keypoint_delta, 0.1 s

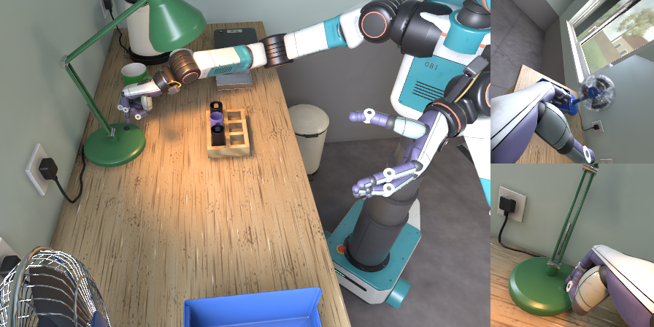R -332 673 795, -35 87 -34, -93 -36 4, 0, tips 21 45 80, 18 50 119, 6 37 88, -9 32 78, -19 32 71. L 173 385 384, -100 6 7, 5 -36 93, 93, tips 15 10 122, 21 -103 119, 4 -105 123, -13 -106 119, -28 -102 98. Camera 725, 0 73 68, 100 0 0

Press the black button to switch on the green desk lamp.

R542459500495500505495498504t500500501i500500500m501500499r500500500l500500500 L501500500500499500500499500
